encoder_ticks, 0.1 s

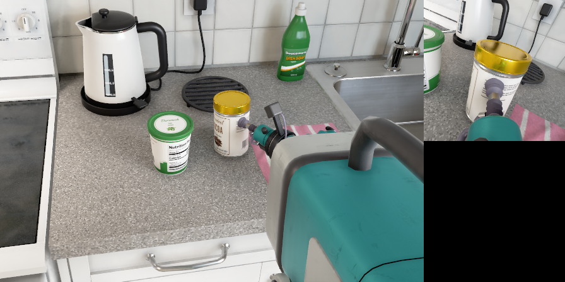R joints -17 57 45 105 -148 14 5, 430 -527 96, 96 -28 -5, -23 -85 47, 0. Torso joints 436. Camera 40 244 685, 41 -69 -60, -84 -54 5
1858,2701,2562,3246,369,2212,2106,0,436

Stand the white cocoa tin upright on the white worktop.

1893,2669,2539,3247,337,2188,2097,0,436
